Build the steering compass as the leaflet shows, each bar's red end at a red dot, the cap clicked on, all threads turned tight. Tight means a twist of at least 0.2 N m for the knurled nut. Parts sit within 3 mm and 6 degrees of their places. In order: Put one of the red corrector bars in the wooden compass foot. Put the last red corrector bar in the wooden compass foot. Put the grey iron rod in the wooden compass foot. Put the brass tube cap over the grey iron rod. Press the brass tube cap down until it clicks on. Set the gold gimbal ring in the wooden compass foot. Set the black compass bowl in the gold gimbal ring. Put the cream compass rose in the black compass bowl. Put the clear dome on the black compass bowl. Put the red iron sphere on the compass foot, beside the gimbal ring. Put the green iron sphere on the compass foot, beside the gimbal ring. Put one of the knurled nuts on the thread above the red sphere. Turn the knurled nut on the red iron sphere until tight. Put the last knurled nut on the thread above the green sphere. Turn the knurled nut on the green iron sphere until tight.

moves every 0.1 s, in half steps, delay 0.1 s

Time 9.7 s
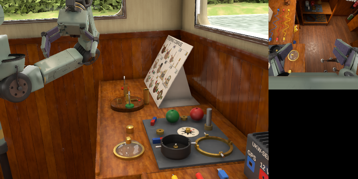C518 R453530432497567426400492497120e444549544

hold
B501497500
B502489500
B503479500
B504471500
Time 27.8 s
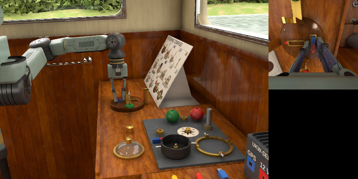C518 R479597527501600493401500489022e391545553

R500430500
R500408500
R500394498500498500500
R505392488498494496500
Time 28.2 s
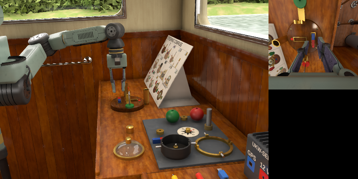C518 R479584527501600493401500489028e392539551

R510398477499490492500
R518432455495480486500
R528466436494468481500
R532500426492464477500
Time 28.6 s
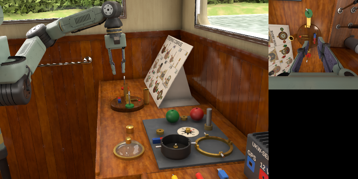C518 R481564522507599493402506481028e393530548

R535516423492462475500e503522508
R532524426490464475500e505528510
R534526425490462473500e504512504
R532526426490462475500e508502501
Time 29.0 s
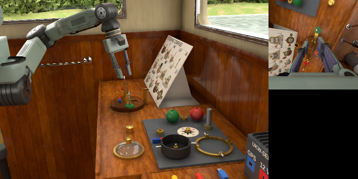C518 R488566507526596492413520456028e393532549

R533526424492462475500e528512502
R535528423492462479500e544508500
R535530417489460483500e569510494
R535530417489458489500e584496483
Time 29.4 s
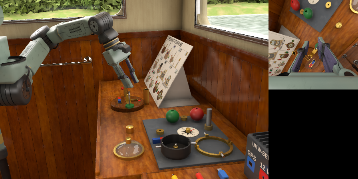C518 R495571492543590496432530433028e398533549

R535530419488458497500e605500473
R535528419488458505500e621510464
R533528418487458511500e626518455
R531528420487460515500e613502443
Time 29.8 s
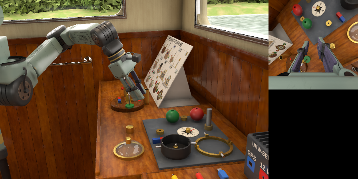C518 R501576477547588502453527416028e420533544

R529528422487460517500e598490436
R529528424486462519500
R529528424486462519500
R531528422486462519500
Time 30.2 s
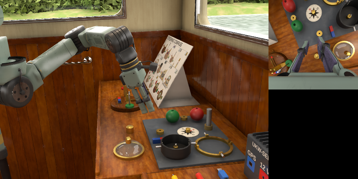C518 R509583459533594506480513403028e441533532

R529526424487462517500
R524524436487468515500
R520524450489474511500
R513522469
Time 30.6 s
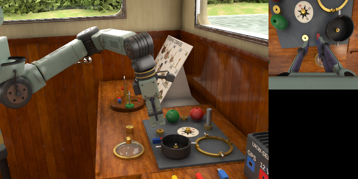C518 R515588443520598504505503400028e456533518

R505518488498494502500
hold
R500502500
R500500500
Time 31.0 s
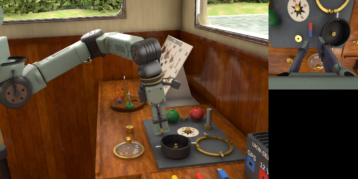C518 R517592440516599502512500401028e459535515

hold
hold
R508500503
R520502506
R535508513500502498500
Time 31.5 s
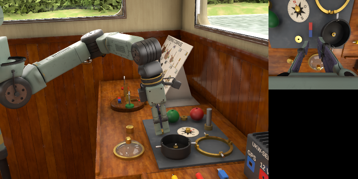C518 R518592440516599502512500401028e459535515

R545516516
R533530513
R514540505
R502534500
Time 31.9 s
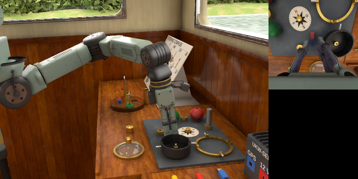C518 R525597443517599502511500401028e461538514

R500518500
R500506500
hold
hold
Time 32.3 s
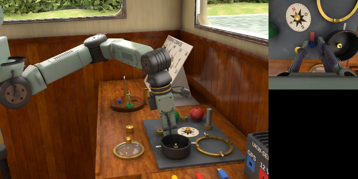C518 R525600443517598502511500401028e461540515

hold
R500494500
R500484500
R500466500
R504456500
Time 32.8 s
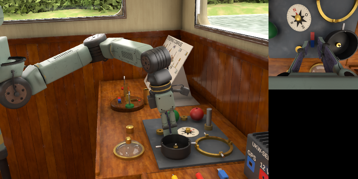C518 R525598443517598502511500401028e461540515

R512480503
R518514506500502502500
R516534505
R506532503
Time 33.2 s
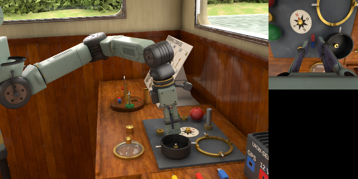C518 R527596443517599502511500401028e461538514

R500520500
R498512498
R500506500
hold
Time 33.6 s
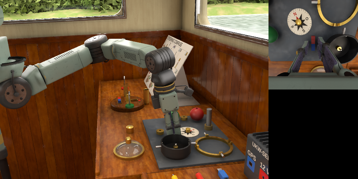C518 R527600443517599502510500401028e462541514

hold
hold
R500500500500500500472
hold
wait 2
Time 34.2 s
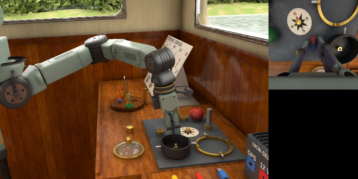C518 R527600444517599502510500401023e462541514

hold
hold
hold
hold
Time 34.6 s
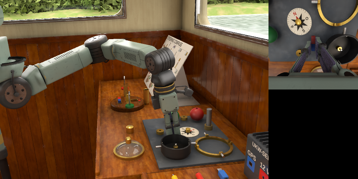C518 R527600444517599502510500401012e462541514

hold
hold
R500490500
R500480504
R492464519
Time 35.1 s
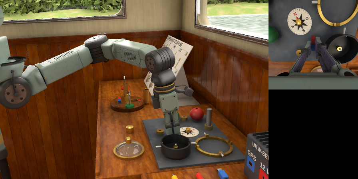C518 R527599444517599502510500401011e462541514

R482454541
R470454572
R464462593e438492571
R459470605
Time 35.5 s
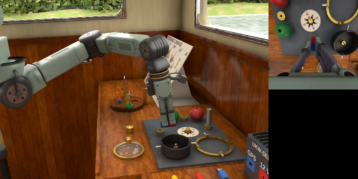C518 R523591454517599502510500401011e456537520

R459472605500498502500
R457470605
R457470605
R457470607
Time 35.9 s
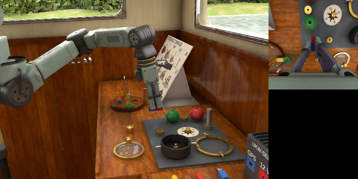C518 R515585472517599501511500401011e440536534

R459470607
R459470605
R459470603
R459470605e425512532
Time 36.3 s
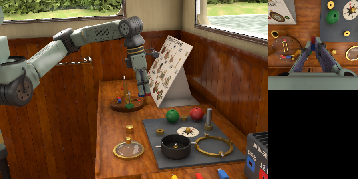C518 R505578497517599501511500401011e423536544

R459470607
R459480605500498500500
R459496599
R469534582
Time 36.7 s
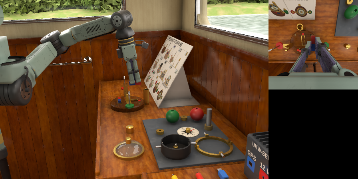C518 R496573518517599501512499401011e407538549

R479572554
R490590527
R495578508
R498552500
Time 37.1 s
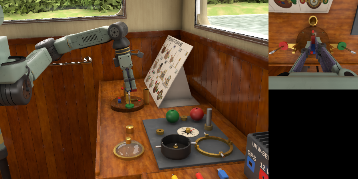C518 R492587528517599501512499401011e398546553

R500530500
R500512500
hold
hold
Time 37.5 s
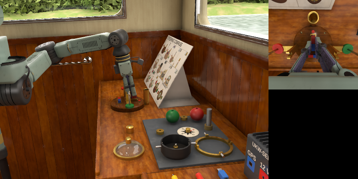C518 R492593528517599502512500401011e397550554

hold
R502500500
R502504500502500500500
R502508500
R500508500
R500508500
